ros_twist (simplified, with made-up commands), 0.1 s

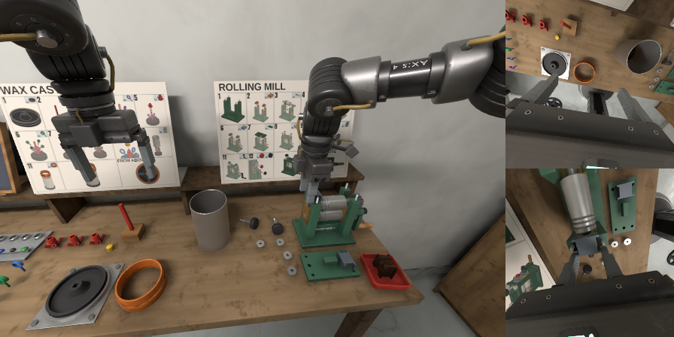R 535 -197 169, 0 0 -100, -100 -1 0, 41. L 486 227 293, 0 0 -100, 0 -100 0, 110. Base. Camera 140 -9 498, 85 -8 -52, -10 -100 0

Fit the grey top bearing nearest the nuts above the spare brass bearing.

right_twist: {linear: {x: 0.001, y: 0.001, z: -0.029}, angular: {x: 0.00, y: 0.00, z: 0.00}}
right_gripper: {position: 0.031}
left_twist: {linear: {x: 0.000, y: 0.000, z: 0.000}, angular: {x: 0.00, y: 0.00, z: 0.00}}
left_gripper: {position: 0.110}
cmd_vel: {linear: {x: 0.000, y: 0.000}, angular: {z: 0.00}}
